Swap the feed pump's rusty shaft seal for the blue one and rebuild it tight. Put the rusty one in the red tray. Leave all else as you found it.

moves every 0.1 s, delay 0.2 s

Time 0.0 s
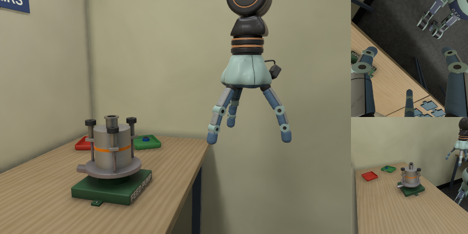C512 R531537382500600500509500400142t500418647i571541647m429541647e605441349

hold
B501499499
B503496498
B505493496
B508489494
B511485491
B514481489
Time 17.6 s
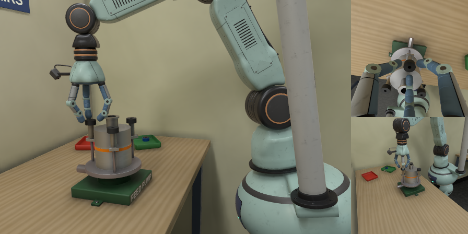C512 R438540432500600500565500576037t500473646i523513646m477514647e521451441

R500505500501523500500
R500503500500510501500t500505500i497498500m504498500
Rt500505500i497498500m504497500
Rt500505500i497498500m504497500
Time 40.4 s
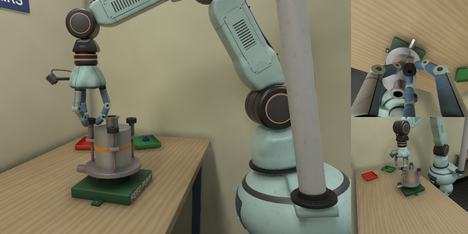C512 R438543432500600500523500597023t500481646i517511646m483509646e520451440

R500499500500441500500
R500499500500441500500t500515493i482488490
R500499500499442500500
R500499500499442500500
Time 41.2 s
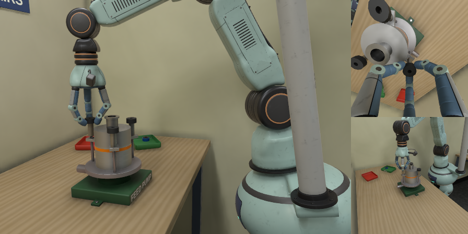C512 R438543432500600500400500502022t500481646i517510646m483510646e521451440

R500500500500441500500
R500500500500442500500
R500500500500441500500
R500500500500440500500
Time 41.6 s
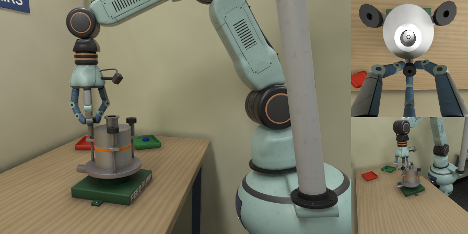C512 R438543432500600500436500424022t500481646i517510646m483510646e521451440

R500500500500441500500
R500500500500441500500
R500500500500441500500
R500500500500441500500
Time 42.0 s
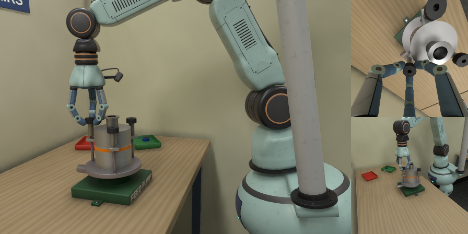C512 R438543432500600500520500402022t500481646i517510646m483510646e521451440

R500500500500440500500
R500499500500445500500
R500498500500453500500
R500497500500465500500
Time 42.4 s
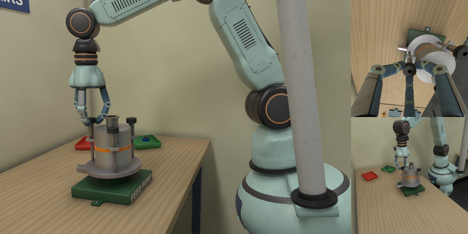C512 R438543432500600500588500453022t500481646i517510646m483510646e520451440

R500497500500481500500
R500497500500493500500
hold
hold
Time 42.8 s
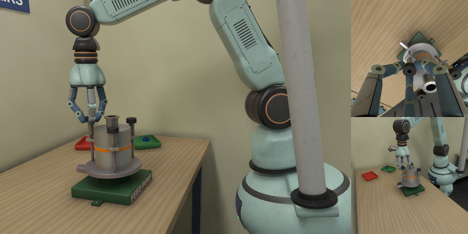C512 R438542432500600500600500494022t500481646i517510646m483510646e521451440

hold
R500497500
R500493500
R500485500
R501477500500501500500
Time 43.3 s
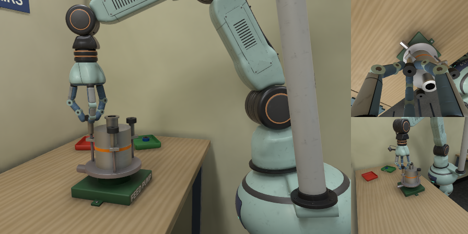C512 R438540432500600500600500495022t500481646i517510646m483510646e521451440

R501473501500503500500
R502474502500505500500
R506481507500509500500
R511490514500512500500
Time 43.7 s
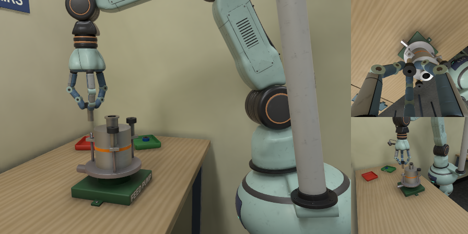C512 R439531433500600500600500492022t500481646i517510646m483510646e523449441

R516496521500515500500
R520502525500517500500
R522510528500518500500
R523518528500518499500
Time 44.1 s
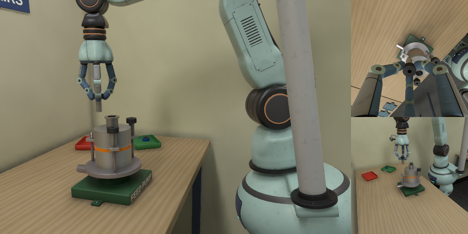C512 R444527440499600500596501472022t500481646i517510646m483510646e529447442

R523528529500518499500
R522535528500518500500
R523539528501518500500
R523540529501518500500
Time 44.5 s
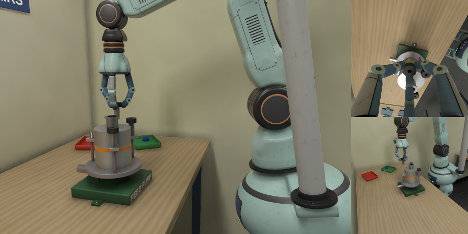C512 R454537453500600499585500447022t500481646i517510646m483510646e536445444

R522540529500518500500
R522541529500518500500
R521540526501517500500
R519540523501516499500
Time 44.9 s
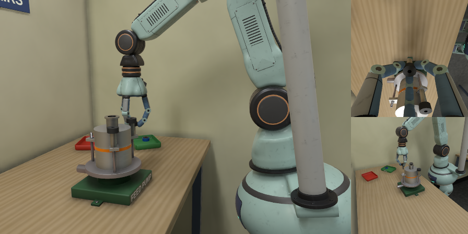C512 R464554466499600499567500426022t500481646i517510646m483510646e536445446

R514536517501512500500
R508533511501507500500
R504527505500503500500
R501521501500501500500
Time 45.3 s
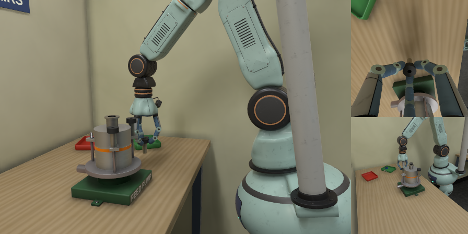C512 R471571475500600500550500413022t500481646i517510646m483510646e530447450

R500515500
R500510499
R500505500i482488489m519488489
R500503500
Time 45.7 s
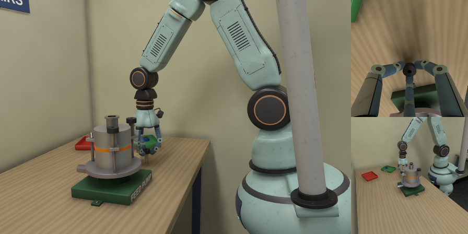C512 R471580475500600500549500413022t500481646i517510646m483510646e524451453

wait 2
R500503500t500508497i491494496m510494496
Rt500499500i499500500m501500500
Rt500498500i502501500m498501500
Rt500496500i503502500m497502500
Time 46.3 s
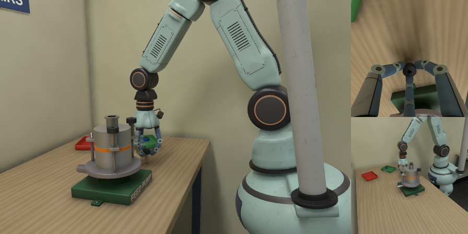C512 R471580475499600500549500413023t500481646i518510646m483510646e523451453

Rt500494500i505502500m495503500
Rt500494500i505503500m495503500
Ri503501500
hold
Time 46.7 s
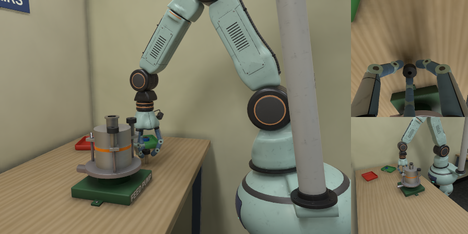C512 R471581475500600500549500413033t500475646i522512646m479512646e523451453

hold
hold
R500496500
R500490500500501500500
R500477500500504500500
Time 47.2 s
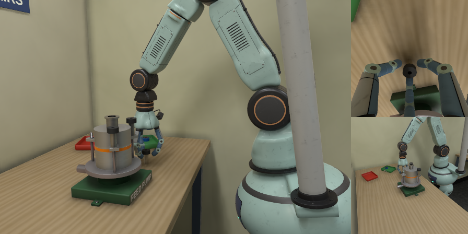C512 R471581475500600500549500413038t500473646i524513646m476514646e523451453

R500465499500508500500
R500459496500520500500
R499457492500533500500
R497455487500543500500
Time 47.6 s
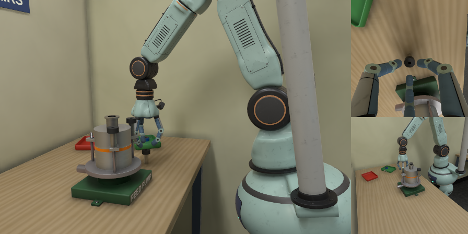C512 R471569475499600500540500408038t500473646i524513646m476514646e529448451

R496456482500548499500
R495456478500550499500
R494457477499550500500
R495462477499549500500
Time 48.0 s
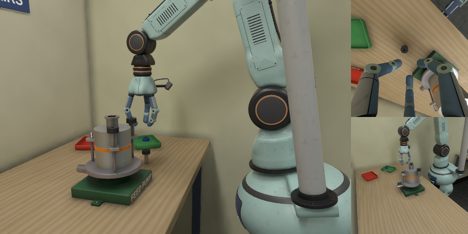C512 R470549468500600501474501403038t500473646i524513646m476514646e541443445

R495469477499549499500
R494481477500549500500
R494490477500550500500
R495497477499549500500
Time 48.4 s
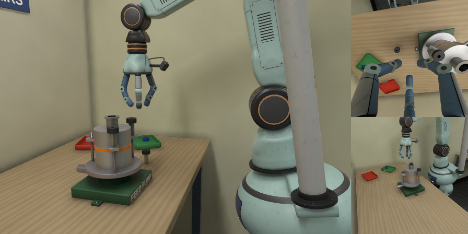C512 R468534458500600500415500447038t500473646i524513646m476514646e549441443

R495500477499551500500
R495501477500550500500
R495500477500550500500
R495500477500550500500
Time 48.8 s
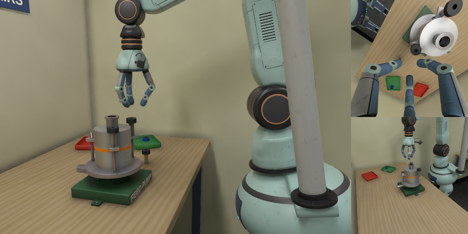C512 R466532448500600500402500519038t500473646i524513646m476514646e549441443

R495500477500550500500
R494500477499550501500
R494500477500550501500
R495500477500550500500
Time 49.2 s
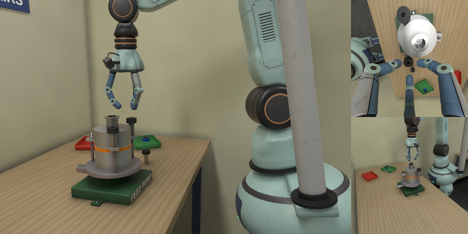C512 R464532437500600501442500581038t500473646i524513646m476514646e546442443

R495500477500549500500
R495500477500550501500
R495500477500550501500
R495500476499550500500
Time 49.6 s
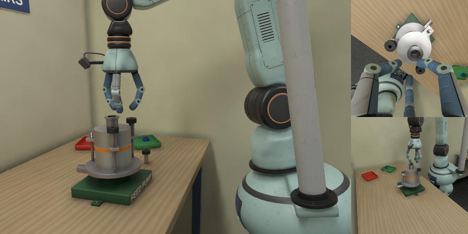C512 R461532427500600501513499599038t500473646i524513646m476514646e543442442

R495500477499547500500
R495500480500539500500
R496502483500529500500
R498508489500517500500
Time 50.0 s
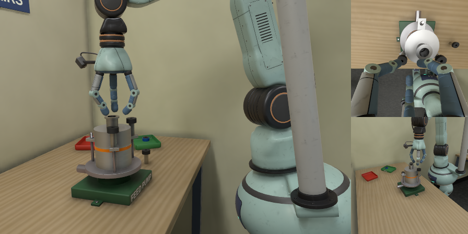C512 R459532417500600500575500566038t500473646i524513646m476514646e540443441

R499515495500507500500
R499520498
R500521500
R500516500
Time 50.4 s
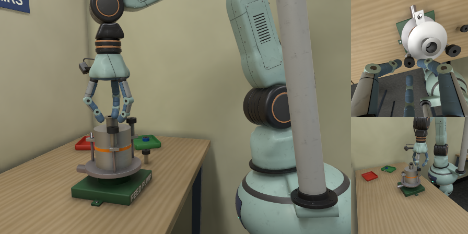C512 R458537412500600500588500548038t500473646i524513646m476514646e536444439

R500509500t500504500i497499500m504498500
Ri498498501
Rt500504500i499498501m504498500
Rt500504500i498497500m504498500
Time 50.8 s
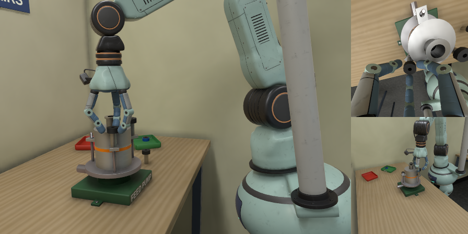C512 R458543412500600500588500548034t500475646i520513646m478513646e534445439

Rt500504500i497497500m504498500
Rt500504500i497497500m504498500
Rt500499500i501499500m500499500
Rt500505498i493495497m507495497
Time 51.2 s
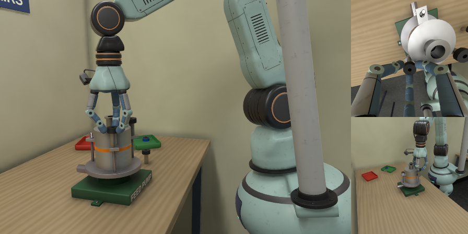C512 R458543412500600500587500548026t500479647i518511647m482511647e534445439

Rt500512495i486491492m515491492
Rt500516492i481489489m520489488
hold
Rt500514493
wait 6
R500499500500486500500t500518491i477487486m523487485
R500498500500470500500i476487485m524486484
R500499500500456500500t500519490i477486485
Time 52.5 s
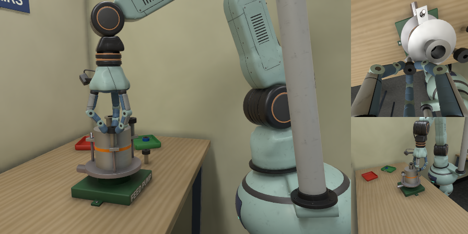C512 R458543412500600500586500551022t500481646i517510646m483510646e534445439

R500499500499446500500i478484485m526489484
R500498500499441500500
R500498501499441500500
R500499501500442500500
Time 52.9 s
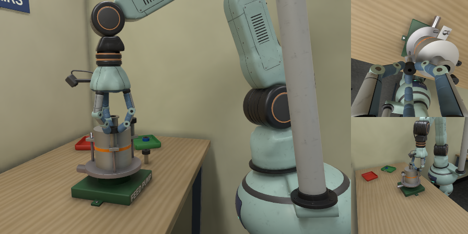C512 R458543412500600500532500595022t500481645i515512645m482508646e534445439

R500498501500441500500i479483485m527490484
R500498501500441500500
R499499501500441500500
R499498500500441500500
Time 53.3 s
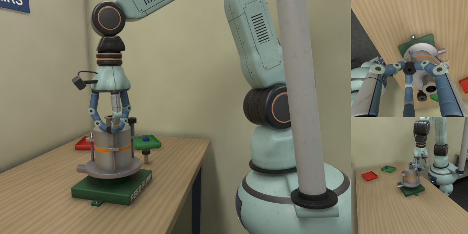C512 R459543412500600500447500585022t500481646i516511645m483508646e534445439

R499498500500441499500
R499498500500441499500
R499498500499441500500
R499498500499441500500m527491484
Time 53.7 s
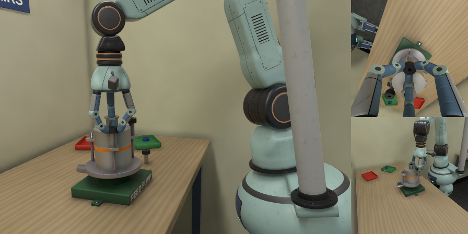C512 R459543413500600500401500511022t500481646i516510645m483508646e534445439

R499498500500441500500
R499498500500441500500
R499498499500441500500
R500498499500442500500
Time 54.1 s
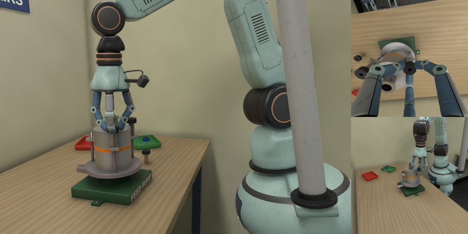C512 R458543413500600500429500429022t500481646i517509646m484510646e534445439

R500498499500440500500i475488484m523487484
R500498500500442500500
R500498500500442500500i474489484m522486485
R500498500500441500500
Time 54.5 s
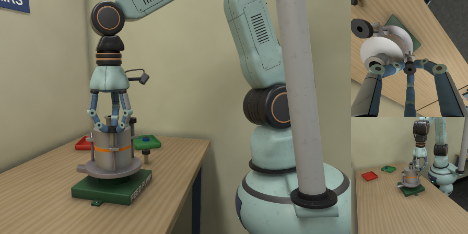C512 R458543413500600500510500401022t500481646i518507646m486511645e534445439

R500498500500440500500
R500498500499441500500i474489484m523486485
R501498500499442500500t500514493i480492489m518489489
R500498500500448500500t500505498i493497497m506496497
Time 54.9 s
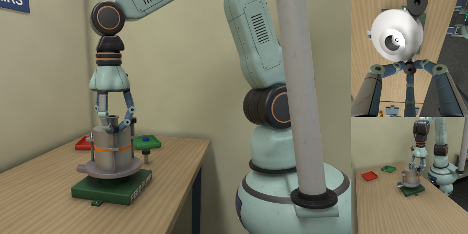C512 R458543413500600500584500445022t500481646i518508646m485511646e534445439

R500498500500458500500t500499500i501500500m500501500
R501499500500474500500t500497500i503500500m498502500
R501498501t500495500i504501500m497503500
R500495501500513500500
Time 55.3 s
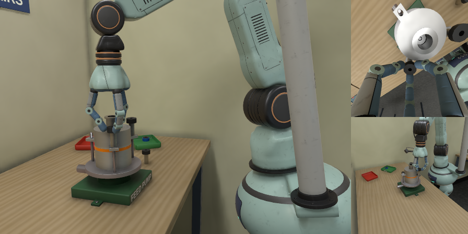C512 R458542412500600500599500513026t500479646i519510646m483511646e534445439

R500494500500534500500t500499500
R500496500500548500500t500499500i502501500m498501500
R500498500500556500500t500499500i501501500m497500500
R500500500500558500500t500498500i501502500
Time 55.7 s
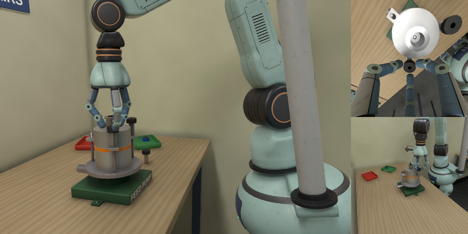C512 R458540413500600500599500483032t500476646i522511646m480514646e535445439

R500501500501558500500m498500500
R500500500501559500500
R500500500500560500500
R500500500500559500500
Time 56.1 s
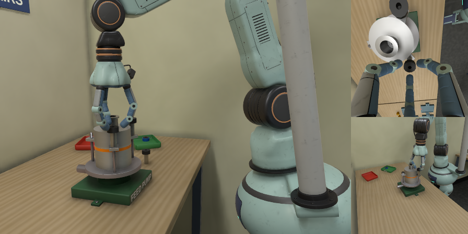C512 R458540413500600500550501413036t500474646i523513646m478514646e535445439

R500500500500559500500
R500500499500559500500
R500500500500558500500
R500500500500559500500
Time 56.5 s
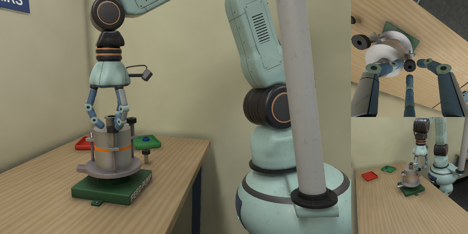C512 R458540413500600500464500407037t500474646i523513646m477514646e535445439

R500500500500558500500
R500500500500559500500
R500500500500559500500
R500500500500558500500
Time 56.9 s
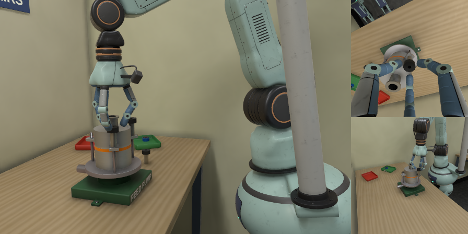C512 R458540413500600500404500470037t500474646i523513646m477514646e535445439

R500500500500558500500
R500500500501559500500
R500500500501559500500
R500500500500558501500
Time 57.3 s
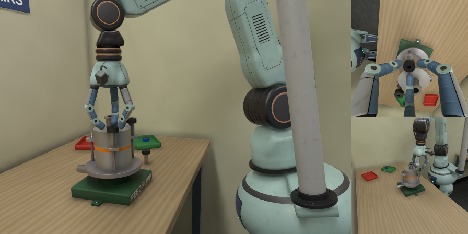C512 R458540413500600500417500556037t500474646i523513646m478514646e535445439

R500500500500559501500
R500500500500559500500
R500500500500560500500
R500500500500559500500
